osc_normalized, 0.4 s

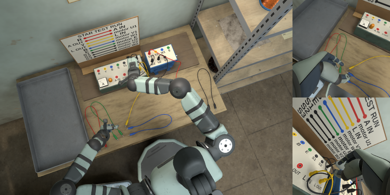R 665 -115 1035, 19 -21 -96, 91 -34 26, 9, tips 13 24 104, 13 54 105, 5 37 62, -8 34 55. L 428 150 1010, -7 -75 -65, -56 -51 65, 18, tips 12 -18 104, 13 -61 105, 6 -36 62, -8 -34 55. Base. Camera 206 81 2268, 20 -13 -97, -54 -84 0

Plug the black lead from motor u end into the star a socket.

[-0.007, -0.114, 0.005, 0.300, -0.063, -0.356, 0.76, 0.000, 0.000, 0.000, 0.000, 0.000, 0.000, 0.000, 0.000, 0.000, 0.000, 0.000, 0.000, 0.000, 0.000, 0.000, 0.000, 0.000, 0.000, 0.56, 0.000, 0.000, 0.000, 0.000, 0.000, 0.000, 0.000, 0.000, 0.000, 0.000, 0.000, 0.000, 0.000, 0.000, 0.000]
